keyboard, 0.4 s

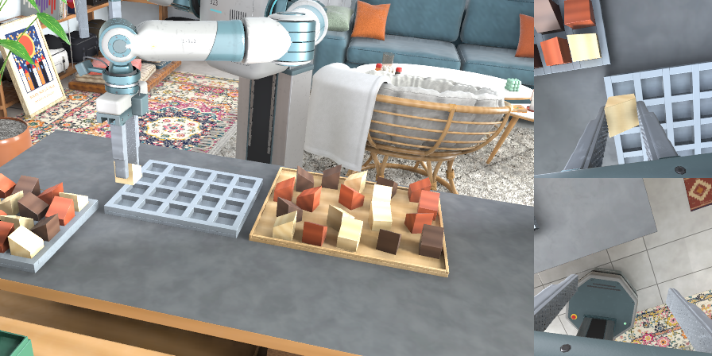R -409 363 1398, 0 100 0, -77 0 64, 128. L -251 515 983, 0 100 0, 21 0 98, 39. Base. Camera 620, 3 47 88, 100 -7 0

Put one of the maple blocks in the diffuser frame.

L> f1 x12
